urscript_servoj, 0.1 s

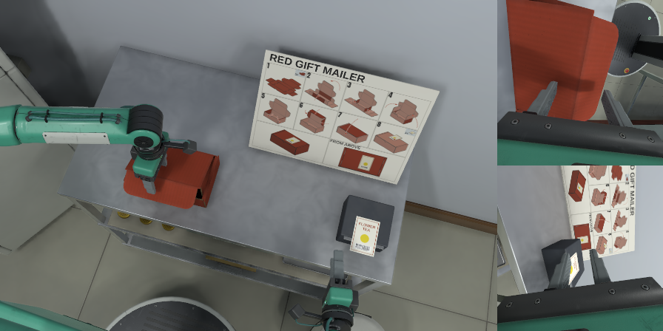R joints 32 89 -85 136 -51 -46 29, 443 -357 140, 93 19 -31, 31 6 95, 30. L joints 78 35 -89 106 89 -89 -16, 506 114 138, -19 -2 -98, -98 -6 19, 72. Torso joints 679. Base. Camera 205 -214 1263, 33 10 -94, 31 -95 1
servoj([0.5538, 1.5606, -1.4771, 2.3739, -0.8822, -0.8068, 0.5076]) # right
rq_move(185) # right
servoj([1.3628, 0.6079, -1.5604, 1.8427, 1.5580, -1.5546, -0.2797]) # left
rq_move(89) # left
set_torso([0.679])
set_base([0.000, 0.000, 0.0000])

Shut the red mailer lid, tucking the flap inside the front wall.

servoj([0.5339, 1.5111, -1.4792, 2.3450, -1.0936, -0.7317, 0.5784]) # right
set_base([0.000, 0.000, 0.0004])
